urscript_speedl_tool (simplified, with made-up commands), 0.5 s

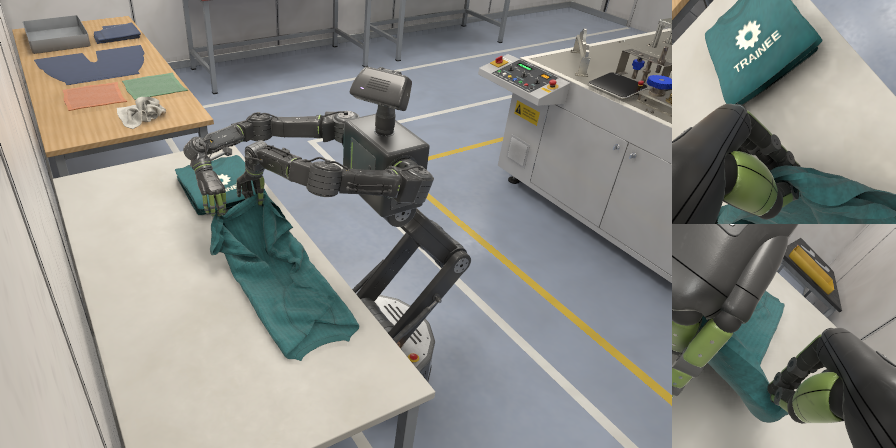R -358 1100 1599, 10 97 -22, 50 -24 -83, 0, tips 16 45 124, 22 50 126, 7 52 127, -13 47 121, -28 49 109. L -243 1103 1668, 11 97 -21, 50 -24 -83, 0, tips 16 -31 123, 21 -45 124, 5 -44 124, -12 -47 122, -28 -103 103. Base. Camera 1274, 1 58 81, 100 -2 0

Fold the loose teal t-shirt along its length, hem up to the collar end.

right: speedl(in_tool([0.001, -0.104, 0.093, -0.13, -0.01, 0.00]), a=5)
right: rq_move(255)
right: set_thumb([0.000, 0.000, 0.000])
right: set_index([0.000, 0.000, 0.000])
right: set_middle([0.000, 0.000, 0.000])
right: set_ring([0.000, 0.000, 0.000])
right: set_little([0.000, 0.000, 0.000])
left: speedl(in_tool([-0.001, -0.103, 0.090, -0.19, -0.01, 0.00]), a=5)
left: rq_move(255)
left: set_thumb([0.000, 0.000, 0.000])
left: set_index([0.000, 0.000, 0.000])
left: set_middle([0.000, 0.000, 0.000])
left: set_ring([0.000, 0.000, 0.000])
left: set_little([0.000, 0.000, 0.000])
set_base([0.000, 0.000, 0.000])
